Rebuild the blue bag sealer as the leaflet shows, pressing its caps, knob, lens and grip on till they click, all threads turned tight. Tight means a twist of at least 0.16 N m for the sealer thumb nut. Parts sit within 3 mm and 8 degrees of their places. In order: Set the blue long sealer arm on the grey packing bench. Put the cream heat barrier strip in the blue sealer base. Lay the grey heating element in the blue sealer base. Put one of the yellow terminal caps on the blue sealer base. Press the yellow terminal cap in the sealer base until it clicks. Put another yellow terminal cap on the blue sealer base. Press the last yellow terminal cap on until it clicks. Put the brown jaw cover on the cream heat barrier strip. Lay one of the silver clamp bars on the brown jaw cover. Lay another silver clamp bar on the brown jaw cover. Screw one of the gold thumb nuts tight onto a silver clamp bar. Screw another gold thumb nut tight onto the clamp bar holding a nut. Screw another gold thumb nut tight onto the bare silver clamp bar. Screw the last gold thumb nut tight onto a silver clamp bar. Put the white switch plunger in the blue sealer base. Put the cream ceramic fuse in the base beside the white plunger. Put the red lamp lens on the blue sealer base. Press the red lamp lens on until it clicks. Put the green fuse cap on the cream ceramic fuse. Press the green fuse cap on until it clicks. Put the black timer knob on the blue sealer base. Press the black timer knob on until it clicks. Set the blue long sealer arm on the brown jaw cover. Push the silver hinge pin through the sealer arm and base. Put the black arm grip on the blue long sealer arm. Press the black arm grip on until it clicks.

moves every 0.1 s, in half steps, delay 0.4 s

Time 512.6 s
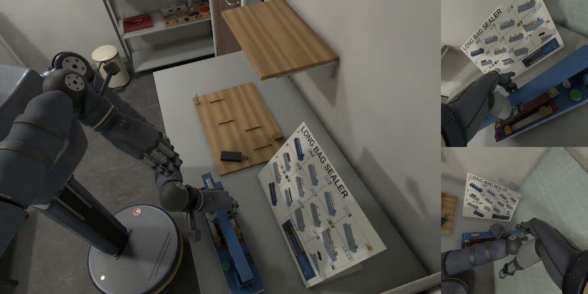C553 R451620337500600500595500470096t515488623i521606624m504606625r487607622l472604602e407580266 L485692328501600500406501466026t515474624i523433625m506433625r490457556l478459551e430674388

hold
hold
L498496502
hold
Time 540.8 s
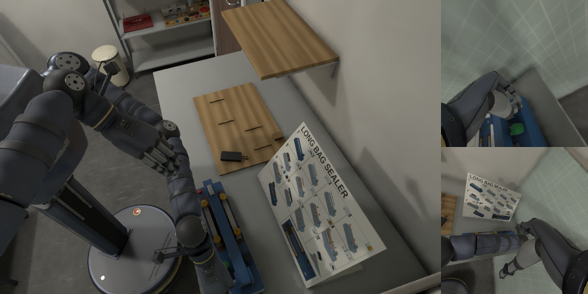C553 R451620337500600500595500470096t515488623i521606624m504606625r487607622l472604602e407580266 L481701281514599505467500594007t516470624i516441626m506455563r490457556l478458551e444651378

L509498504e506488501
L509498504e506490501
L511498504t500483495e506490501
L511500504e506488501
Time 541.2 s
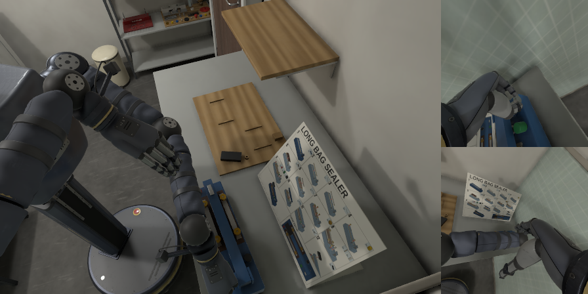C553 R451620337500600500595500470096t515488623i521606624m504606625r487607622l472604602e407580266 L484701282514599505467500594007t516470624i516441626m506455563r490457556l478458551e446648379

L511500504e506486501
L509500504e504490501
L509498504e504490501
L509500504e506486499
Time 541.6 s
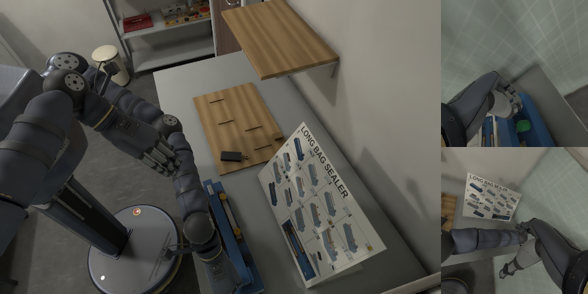C553 R451620337500600500595500470096t515488623i521606624m504606625r487607622l472604602e407580266 L486701283514599505467500594007t516470624i516441626m506455563r490457556l478458551e447646379

L511500504
L511500504
L507498504
hold
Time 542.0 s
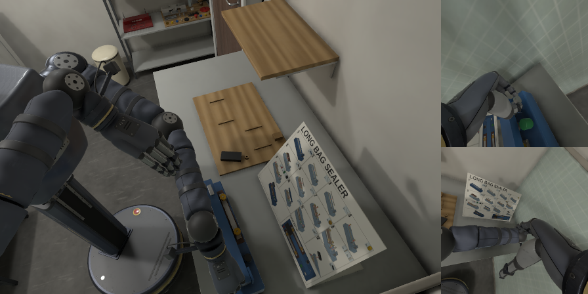C553 R451620337500600500595500470096t515488623i521606624m504606625r487607622l472604602e407580266 L488701284514599505467500594007t516470624i516441626m506455563r490457556l478458551e448643379

hold
Lt501484495i503517494
L498500500t500492498i501508497
Lt500501500i500499500
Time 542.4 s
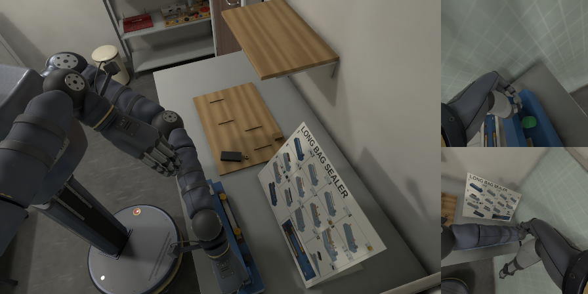C553 R451620337500600500595500470096t515488623i521606624m504606625r487607622l472604602e407580266 L490701285514599505467500594007t515470624i516441626m506455563r490457556l478458551e448642379

L498500500t500502500i500498500
L498500500t500503500i500498500
L495500497t500503500i499497500
L491500496t500505500i499492500m500501503r500502502l500501502
L487500493t500503500r500501504l500501503e500494498
L486500491t499500500m500501507r500503505l501502506
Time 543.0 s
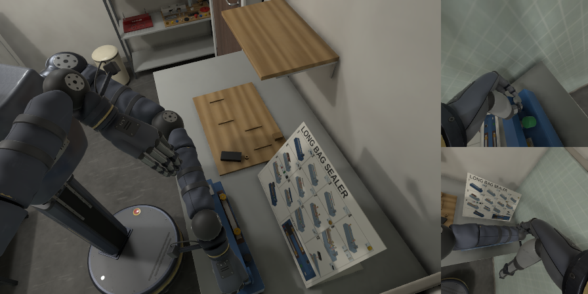C553 R451620337500600500595500470096t515488623i521606624m504606625r487607622l472604602e407580266 L490701285514599505467500594010t515472624i516439626m506455563r490457556l478458551e448643379

L491498484t500499500i500499499m500500505r500501506l500501504
L496500481m500500503l500500503
L502500480m500500502r500500504l500500502
L506500481m500500502r500500502
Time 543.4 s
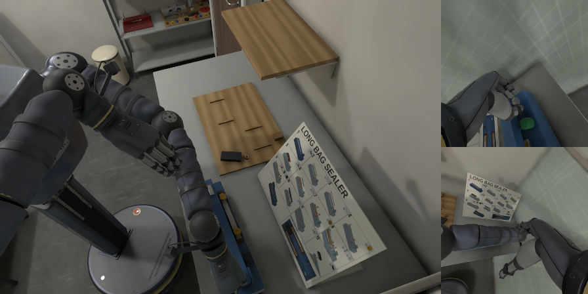C553 R451620337500600500595500470096t515488623i521606624m504606625r487607622l472604602e407580266 L488702284514599505467500594017t515476624i515432626m506456565r490458558l478459552e448642379

L510500490m500500502r500500502
L511498498m500500502l501500501
L512498503m500500502
L511500504m500500502
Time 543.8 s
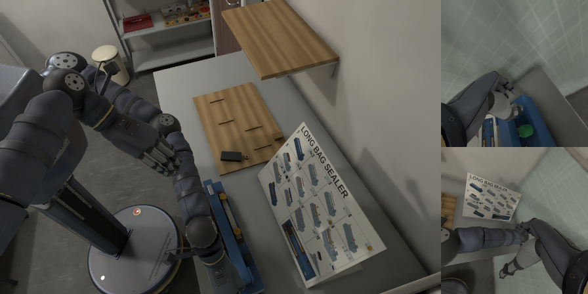C553 R451620337500600500595500470096t515488623i521606624m504606625r487607622l472604602e407580266 L487701280514599505467500594017t515475624i515431625m507456570r490460564l478460557e446642375

L509500504l500501501
L509500504
L508500502
L506500501
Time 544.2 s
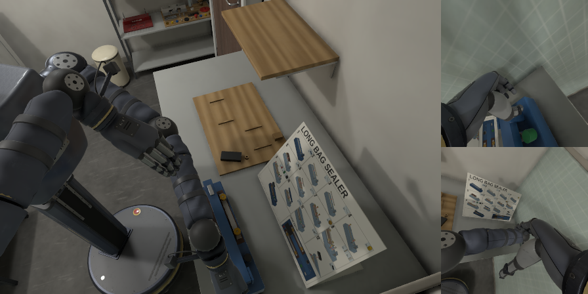C553 R451620337500600500595500470096t515488623i521606624m504606625r487607622l472604602e407580266 L490701279514599505467500594017t515475624i515431625m507456573r490460566l479460559e445641372

hold
Lt499499500
hold
Lt498499500
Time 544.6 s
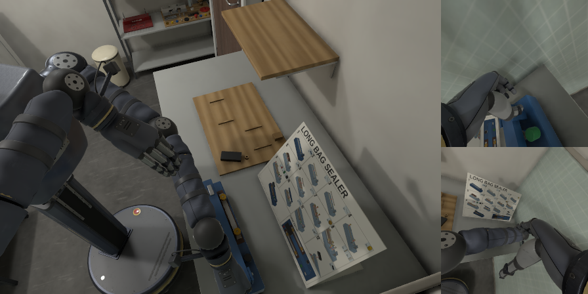C553 R451620337500600500595500470096t515488623i521606624m504606625r487607622l472604602e407580266 L491701279514599505467500594017t516475624i515431625m507457574r490460566l479461559e445641371

hold
hold
L494500499t497510500i500491500
L488498497t497516499i500488500
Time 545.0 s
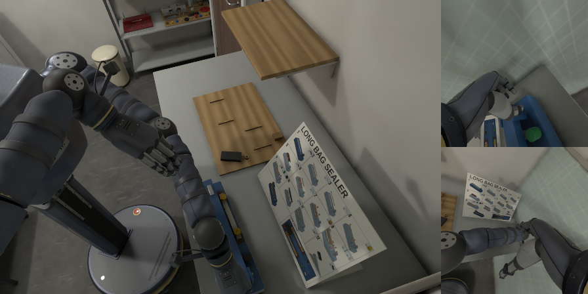C553 R451620337500600500595500470096t515488623i521606624m504606625r487607622l472604602e407580266 L492701279514599505467500594016t516475624i515431625m507457574r490460566l479461559e445641371

L488490497t498517499
L492478498t500506500
L496462499t501499500
L497454505500502500500
L504456519500506500500t501498500e524472530
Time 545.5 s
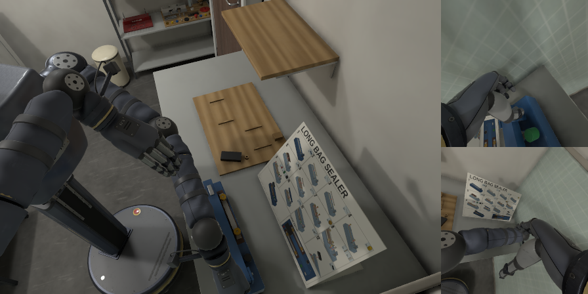C553 R451620337500600500595500470096t515488623i521606624m504606625r487607622l472604602e407580266 L490701279514599505467500594035t513489624i515420625m507456574r490460566l479461559e445641372

L510466537500508502500e529476545
L515474552500510502500
L516482561499512504500
L515490573499514504500
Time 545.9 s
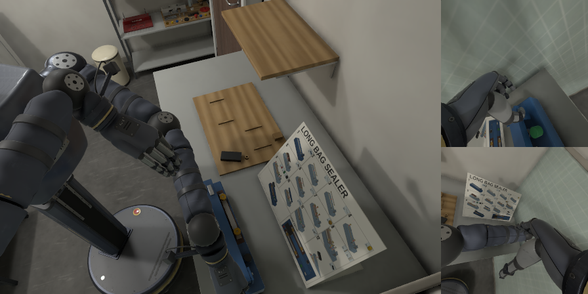C553 R451620337500600500595500470096t515488623i521606624m504606625r487607622l472604602e407580266 L489692280515599504469500595035t514488624i515419625m507456574r490460566l479461559e449637376

L514498587499516504500
L514500597499518504500
L512504605501518504500e510506594
L508510606501516504500e504504595
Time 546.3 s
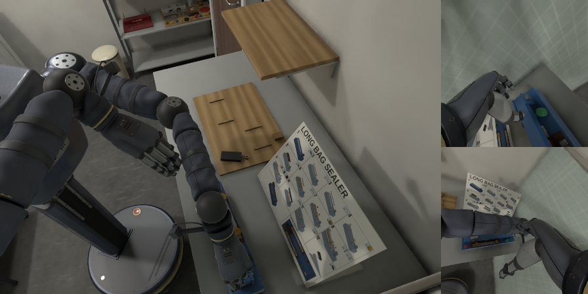C553 R451620337500600500595500470096t515488623i521606624m504606625r487607622l472604602e407580266 L493688293513599503477500597035t515488624i515419625m507456574r490460566l479461559e454636390

L506512606501514504500
L504514605501512506500
L504516605501512506500
L502518605501512504500
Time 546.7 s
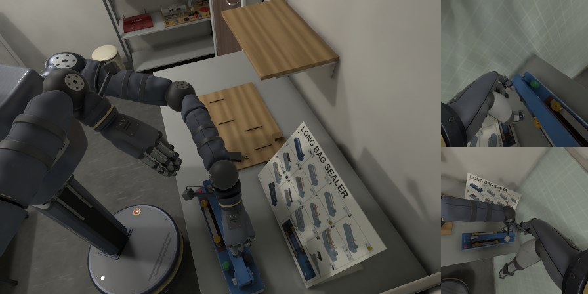C553 R451620337500600500595500470096t515488623i521606624m504606625r487607622l472604602e407580266 L495689315511599501489500599035t515488624i515419625m507456574r490460566l479461559e457638410

L500520604501510504500
L498522604501510504500e478502575
L498522604501510504500
L496524604501508504500
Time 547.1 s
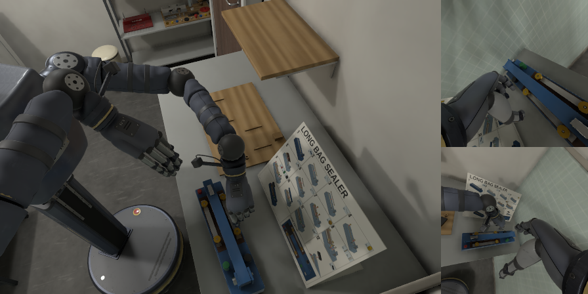C553 R451620337500600500595500470096t515488623i521606624m504606625r487607622l472604602e407580266 L496692334508600500498500600035t515488624i515419625m507456574r490460566l479461559e455640425

L496524604501506504500
L494528603501506504500
L495528601501506504500
L493530601501506504500e469496551
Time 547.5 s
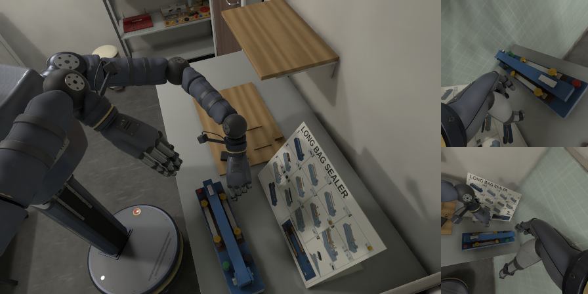C553 R451620337500600500595500470096t515488623i521606624m504606625r487607622l472604602e407580266 L496697360506600500505500600035t515488624i515419625m507456574r490460566l479461559e448641445

L493532601501506504500e470492547
L491536598
L490538592502502502500
L491540578500502502500
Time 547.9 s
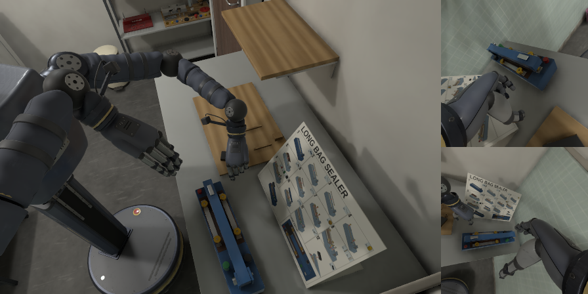C553 R451620337500600500595500470096t515488623i521606624m504606625r487607622l472604602e407580266 L494703382503600500510499600035t515488624i515419625m507456574r490460566l479461559e441642457

L495538560500502502500
L496534538
L498528520500500502500
hold
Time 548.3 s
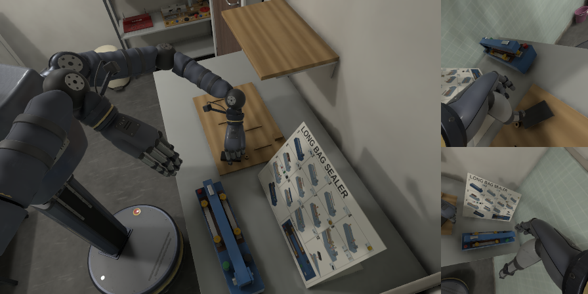C553 R451620337500600500595500470096t515488623i521606624m504606625r487607622l472604602e407580266 L492711401501600500512500599035t515488624i515419625m507456574r490460566l479461559e434642465

L500504500
hold
hold
hold
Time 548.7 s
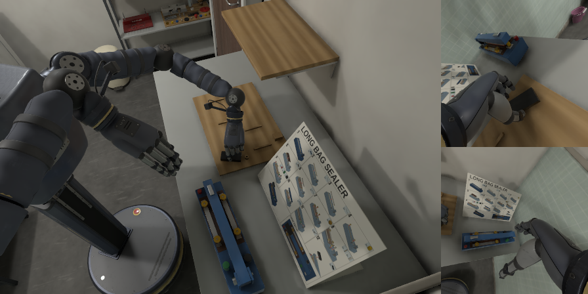C553 R451620337500600500595500470096t515488623i521606624m504606625r487607622l472604602e407580266 L492717407500600500512500599035t515488624i515419625m507456574r490460566l479461559e433644465

Le504490501
Le510480500
Le512470501
L498500500e512470501
Le513472499
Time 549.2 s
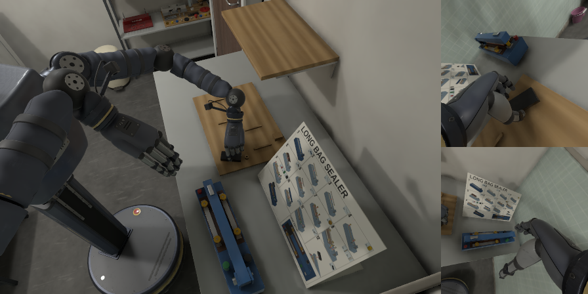C553 R451620337500600500595500470096t515488623i521606624m504606625r487607622l472604602e407580266 L492717406500600500513500599035t515488624i515419625m507456574r490460566l479461559e433643465

Le515470497
Le513470497
Le513474495
Le511474494
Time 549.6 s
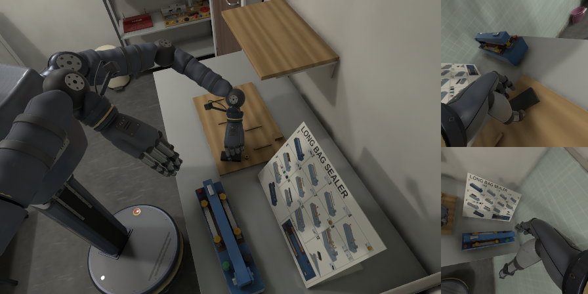C553 R451620337500600500595500470096t515488623i521606624m504606625r487607622l472604602e407580266 L492717406500600500512500599035t515488624i515419625m507456574r490460566l479461559e436637465

Le512474492
hold
hold
hold
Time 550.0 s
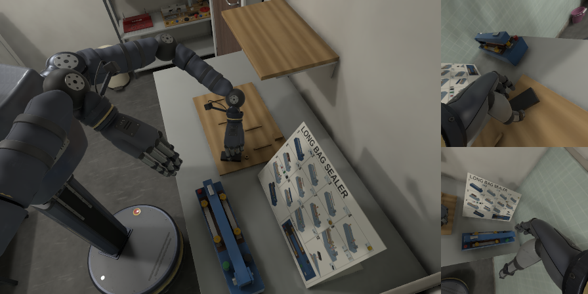C553 R451620337500600500595500470096t515488623i521606624m504606625r487607622l472604602e407580266 L492717407500600500512500599035t515488624i515419625m507456574r490460566l479461559e439631464

hold
hold
hold
hold
L500506500
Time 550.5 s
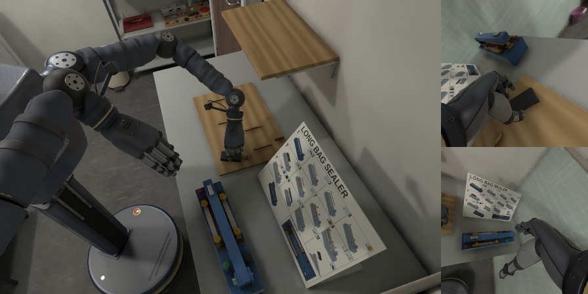C553 R451620337500600500595500470096t515488623i521606624m504606625r487607622l472604602e407579266 L492717407500600500512500599035t515488624i515419625m507456574r490460566l479461559e440629464

L500514502
L500524502
L500530502
L500524500
L500514500
L500506500
L500502500
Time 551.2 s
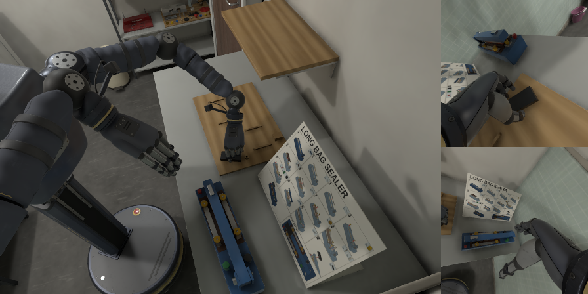C553 R451620337500600500595500470096t515488623i521606624m504606625r487607622l472604602e407579266 L492721407500600500513500599035t515488624i515419625m507456574r490460566l479461559e440632462

hold
hold
Lt500495500i500505500
hold
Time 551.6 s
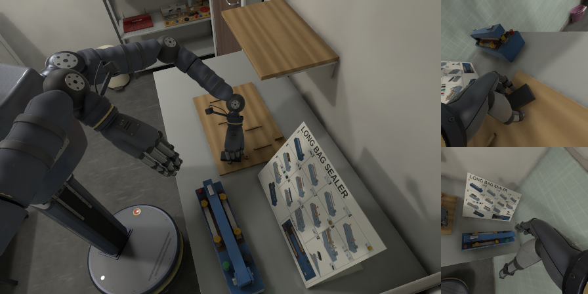C553 R451620337500600500595500470096t515488623i521606624m504606625r487607622l472604602e407579266 L492723407500600500512500599035t515488624i515419625m507456574r490460566l479461559e440633462

Lt500495500i500505500
Lt500496500i500504500
Lt500497500i500504500
Lt500497500i500504500
Lt500496500i500504500
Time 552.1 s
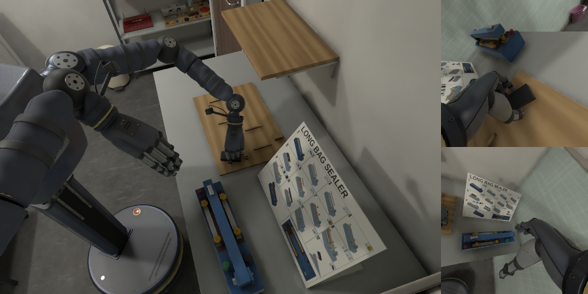C553 R451620337500600500595500470096t515488623i521606624m504606625r487607622l472604602e407579266 L492723407500600500512500599028t515483624i515424625m507456574r490460566l479461559e440633462

Lt500501500i500499500
Lt501495499i501505499
Lt501490498i502510498m500500497r500500497l501500498
Lt501486497i502514497
Lt501487498m500500497r500500497l501500497
Lt501487498i501513497m500500497r500500497
Lm500500497r500500497l501500497
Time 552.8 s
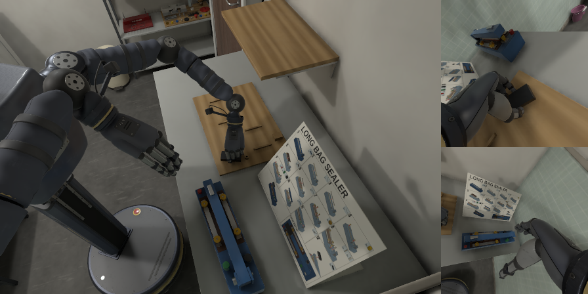C553 R451620337500600500595500470096t515488623i521606624m504606625r487607622l472604602e407579266 L492723407500600500512500599023t515480624i515428625m507456574r490460566l479461559e440633462

Lm500500497r500500497
Lm500500497r500500497l500500498
Lm500500497l500500498
L500494500m500500497r500499498l500499498
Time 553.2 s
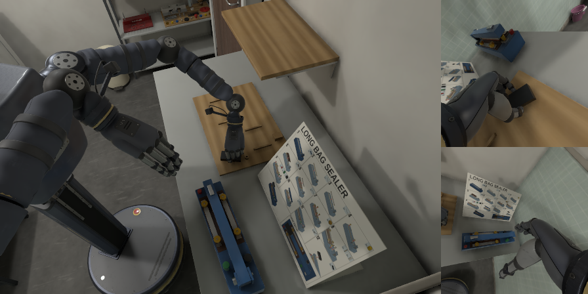C553 R451620337500600500595500470096t515488623i521606624m504606625r487607622l472604602e407579266 L492723407500600500512500599021t515479624i516429625m507456569r490460562l479461556e440633462

L500484500
L499470494502504500500m500499498r499499498l500499499
L499456485502510498500e508472500
L498448473502518498500
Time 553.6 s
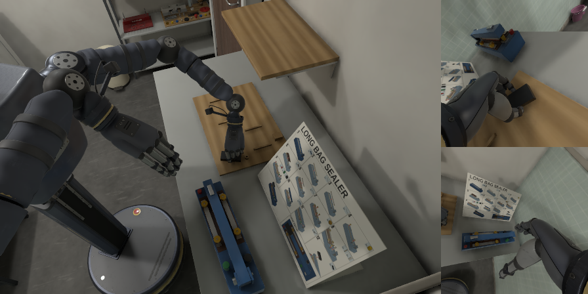C553 R451620337500600500595500470096t515488623i521606624m504606625r487607622l472604602e407579266 L492723407500600500512500599021t515479624i515429625m507456566r491460559l479461553e440633462

L496442462502528500500r500498499l500499499
L490442451502534500500
L487444444502536500500
L484448439502536500500
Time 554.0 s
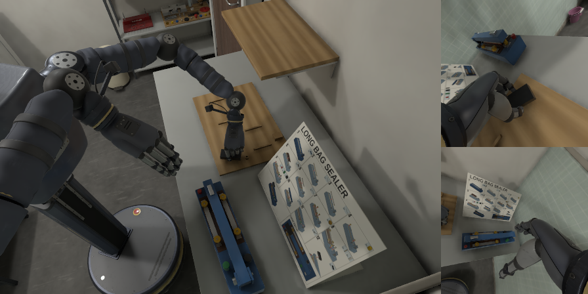C553 R451620337500600500595500470096t515488623i521606624m504606625r487607622l472604602e407579266 L492716405501600501517499598022t515479624i515429625m507455563r490459557l479460552e441628462

L483450437502536500500e526478463
L479452436502536500500e527476459
L477454434502536500500e526482456
L473460433500536500500e524482454
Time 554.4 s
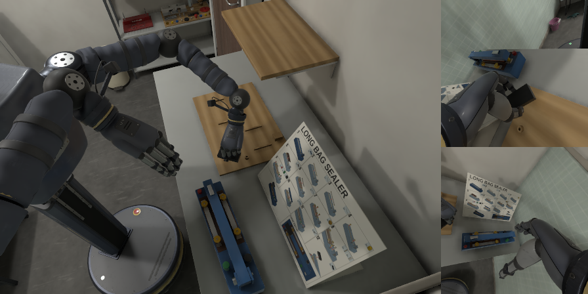C553 R451620337500600500595500470096t515488623i521606624m504606625r487607622l472604602e407579266 L490704394501600502541497591022t515479624i515429625m507455563r490457556l478459551e446624456

L471466434500536498500
L471470434500536498500
L471476434502536500500
L473482437500536500500
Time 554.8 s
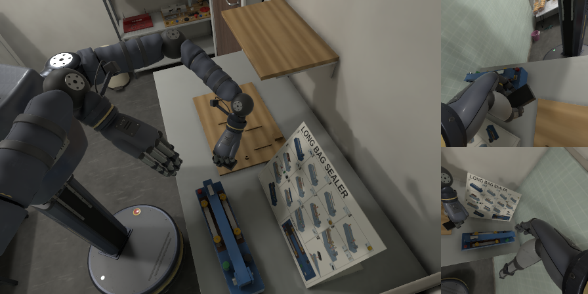C553 R451620337500600500595500470096t515488623i521606624m504606625r487607622l472604602e407580266 L485694381502600503564496577022t515479624i515429625m507455563r490457556l478459551e452620447

L474490441500534500500e519496439
L476500450500532502500e514498444
L482508459499526504500
L488516471497518503500
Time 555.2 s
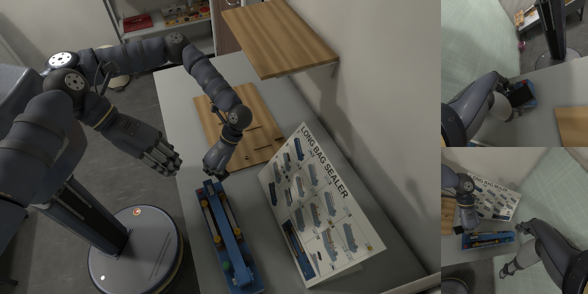C553 R451620337500600500595500470096t515488623i521606624m504606625r487607622l472604602e407579266 L479689367504600503582495557022t515479624i515429625m507455563r490457556l478459551e456618435

L494520482497512505500
L497516493497506505500
L498508498
L500502500
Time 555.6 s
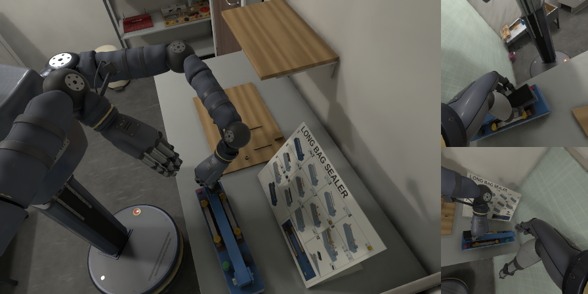C553 R451620337500600500595500470096t515488623i521606624m504606625r487607622l472604602e407580266 L475689357503600502592497538022t515479624i515429625m507455563r490457556l478459551e459619425

hold
hold
hold
hold
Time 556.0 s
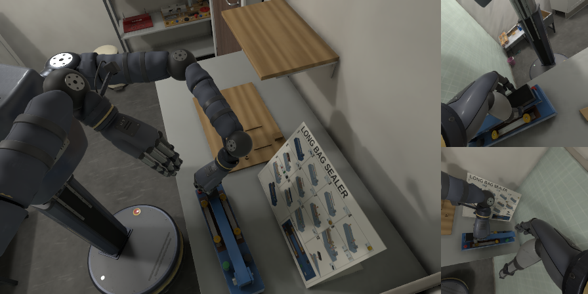C553 R451620337500600500595500470096t515488623i521606624m504606625r487607622l472604602e407580266 L474692355500600500594500534022t515479624i515429625m507455563r490457556l478459551e459622423

hold
L500500500
L500504500502502500500
L500508500
L500510500
L500508500
L500508500
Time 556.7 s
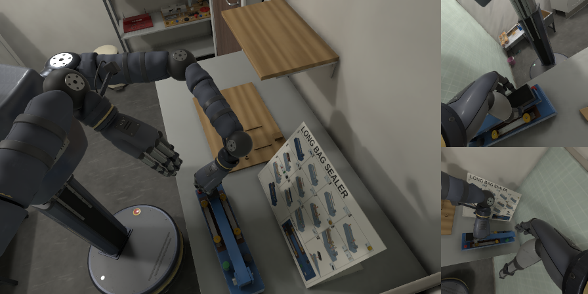C553 R451620337500600500595500470096t515488623i521606624m504606625r487607622l472604602e407580266 L474692355500600500594500534022t515479624i515429625m507455563r490457556l478459551e459622422

L500508500
L500508500
L500506500
hold
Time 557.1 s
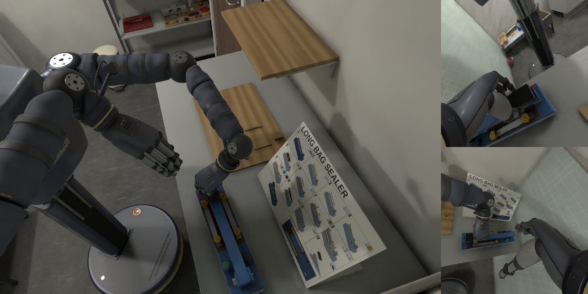C553 R451620337500600500595500470096t515488623i521606624m504606625r487607622l472604602e407580266 L474694355500600501594500534022t515479624i515429625m507455563r490457556l478459551e459623422

hold
hold
Lt501493499i501507499
L500496500t501500500i500501500
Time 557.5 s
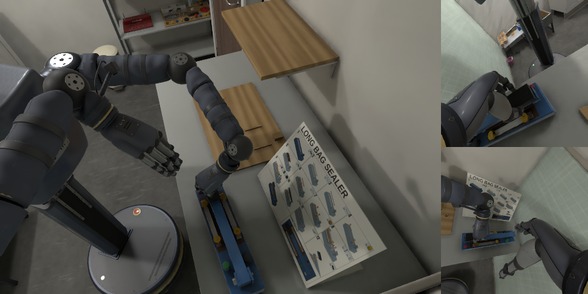C553 R451620337500600500595500470096t515488623i521606624m504606625r487607622l472604602e407580266 L474696355500600501594500534022t515479624i515429625m507455563r490457556l478459551e459624421

L500492500t500501500i500499500
L500490500t500503500i500497500
L498488502
L498488502
L500488500498500500500t500501500i500499500m500501504r500500503l500500502
L500488500i500499500m500502507r500501504l500501503
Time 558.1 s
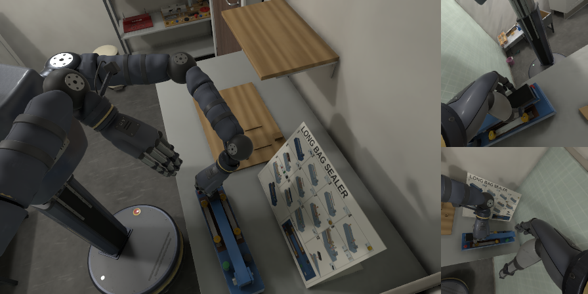C553 R451620337500600500595500470096t515488623i521606624m504606625r487607622l472604602e407580266 L475694355500600501594500534025t516481624i515427625m507455563r490457556l478459551e459623422

Li500498500m500502507r500502507l501502506
Lm500500506
Lm500499504r500499503l500500503
Lr500500502l500500502
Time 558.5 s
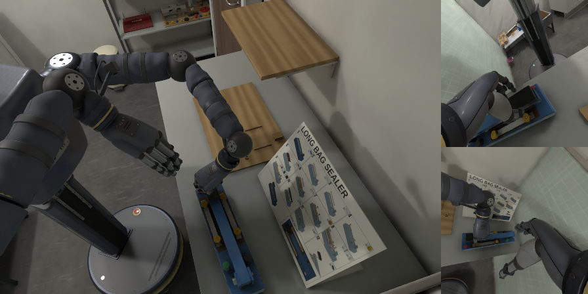C553 R451620337500600500595500470096t515488623i521606624m504606625r487607622l472604602e407580266 L474692355500600500594500534027t515482624i515425625m507457567r490458558l478459553e459622423

Lt500496500i500504500m500500502r500501503l500500502
Lt500495500
Li500504500
Lt500496500i500504500
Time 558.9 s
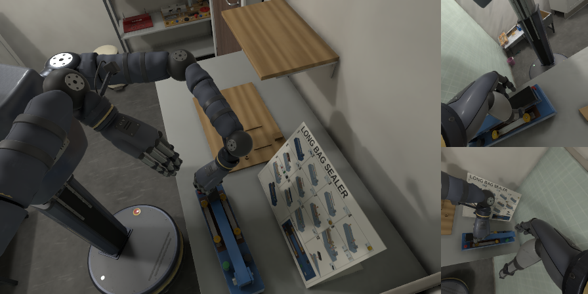C553 R451620337500600500595500470096t515488623i521606624m504606625r487607622l472604602e407580266 L474692355500600500594500534028t515482624i515423625m507456573r490459564l478460558e459622423

Lt500497500i500504500
Lt500496499i500504499
Lt501482495i502517495m500500498r500500498l500500499
L500502500t500495499i500505499m499500500r500500499l501500500
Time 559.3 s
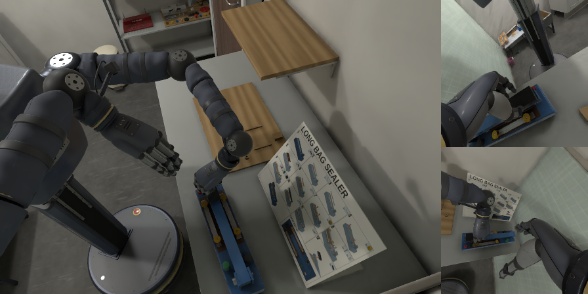C553 R451620337500600500595500470096t515488623i521606624m504606625r487607622l472604602e407580266 L474692355500600500594500534021t516478624i515428625m507457574r490460566l479461559e459622423

L500508500t501486496i502513496m500500498r500500498l500500498
L500512500t499509503i499491503m500500501r500500501l500500501
L500514500
L498518500t498514503
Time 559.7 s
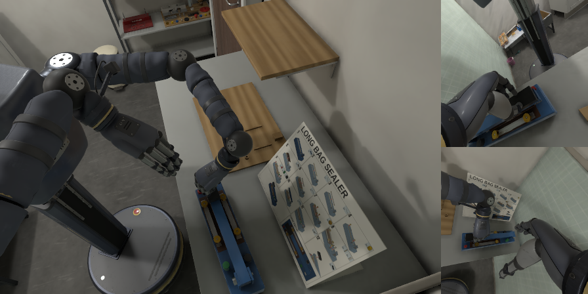C553 R451620337500600500595500470096t515488623i521606624m504606625r487607622l472604602e407580266 L474692355500600500594500534003t516467622i516440623m507457573r490460565l478461559e459622423

L500526502t498515503i498489503
L502532502t498515503i498487503
L503536503t497515503i497486503
L502540502t497516503i497484503
